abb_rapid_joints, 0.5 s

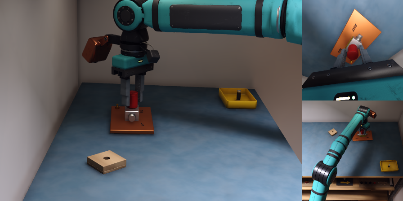R joints 31 37 57 0 86 14, 873 -487 864, 0 0 -100, 71 71 0, 40. Camera 950 759 1278, -10 -94 -32, -100 9 4
MoveAbsJ [30.9,36.9,57.2,-0.1,85.7,14.1], vmax, fine, tool0;
g_MoveTo 40.1;

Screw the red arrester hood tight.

MoveAbsJ [30.9,36.9,57.4,0.0,85.5,-55.7], vmax, fine, tool0;
